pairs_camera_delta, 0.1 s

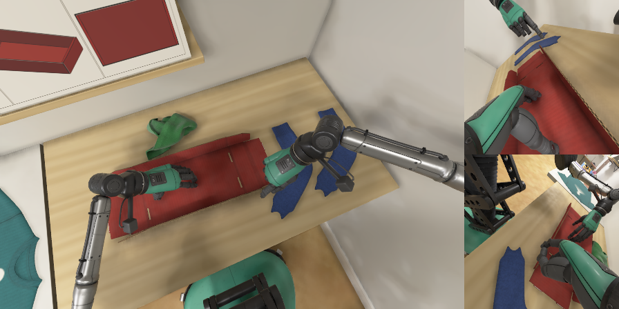R 136 76 610, 17 30 94, -89 45 1, 0, tips 33 78 95, 29 110 121, 6 40 64, -10 38 59, -22 37 55. L -172 111 668, 2 36 93, -93 36 -12, 96, tips 15 11 122, 21 -106 124, 4 -106 125, -13 -107 122, -28 -103 103. Base. Camera 676, 0 -38 -93

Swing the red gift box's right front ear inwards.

R: position x=+8 y=+1 z=+17 rotation rx=+0.8 ry=+4.0 rz=+1.1 thumb thumb_x=+0 thumb_y=+1 thumb_z=+0 index index_x=+0 index_y=+0 index_z=+0 middle middle_x=+0 middle_y=+0 middle_z=+1 ring ring_x=+0 ring_y=+0 ring_z=+0 little little_x=+1 little_y=+0 little_z=+1 | L: position x=-2 y=+9 z=+15 rotation rx=-1.7 ry=-1.1 rz=+0.7 grip=-9 thumb thumb_x=-2 thumb_y=-3 thumb_z=+1 middle middle_x=+1 middle_y=+8 middle_z=+2 little little_x=+0 little_y=-1 little_z=-1 | base forward=+0 left=+0 turn_left=+0.0
